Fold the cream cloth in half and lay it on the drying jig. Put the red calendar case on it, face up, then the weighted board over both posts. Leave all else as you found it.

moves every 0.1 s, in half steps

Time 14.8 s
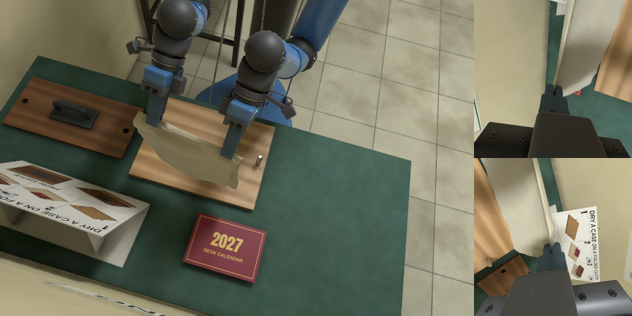C566 R470670342475577441470436429003e487676439 L512670324474577441530564571003e561679406

R500498503 L500498503
hold
hold
hold
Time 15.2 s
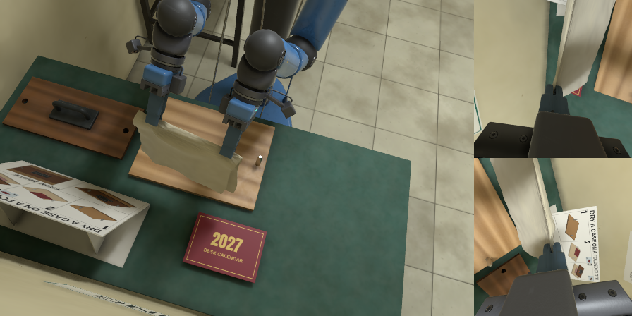C566 R470670342475577441470436430003e487676439 L512669324474577441530564570003e561679406

hold
hold
hold
hold
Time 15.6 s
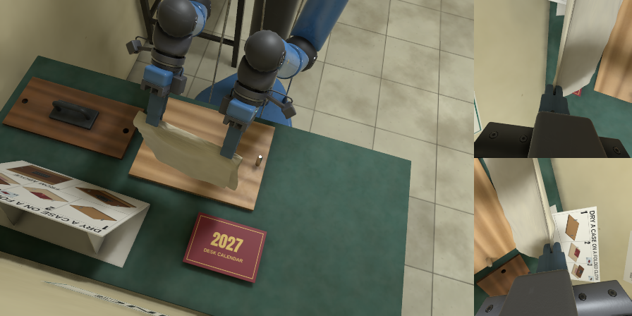C566 R470670342475577441470436429003e487676439 L512670324474577441530564571003e561679406

hold
hold
hold
hold
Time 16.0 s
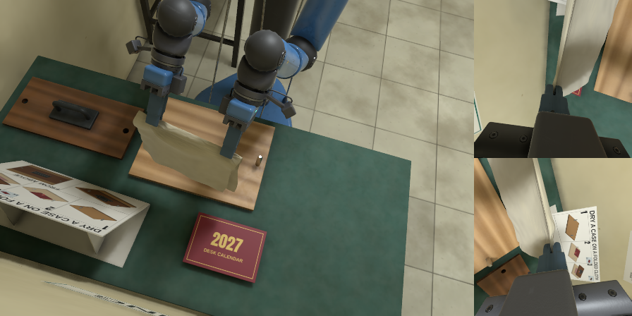C566 R470670342475577441470436430003e487676439 L512670324474577441530564571003e561679406

hold
hold
hold
hold
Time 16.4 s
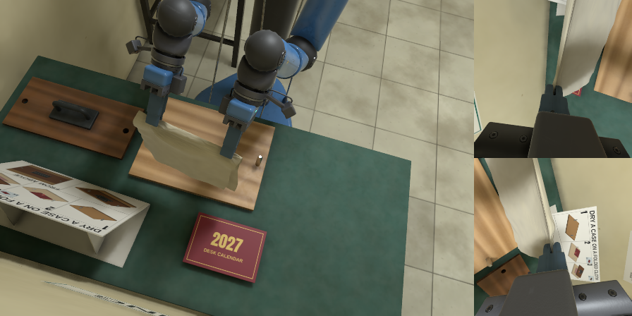C566 R470670342475577441470436430003e487676439 L512670324474577441530564571003e561679406

hold
hold
hold
hold
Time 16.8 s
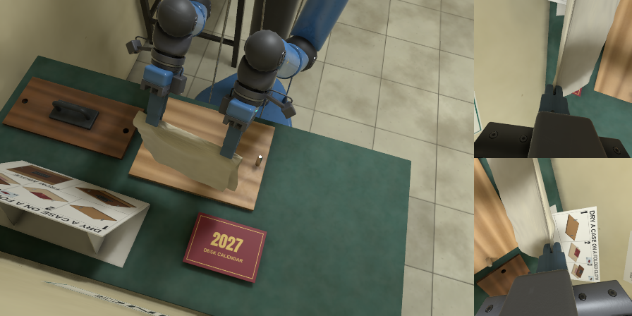C566 R470670342475577441470436430003e487676439 L512670324474577441530564571003e561679406

hold
hold
hold
hold
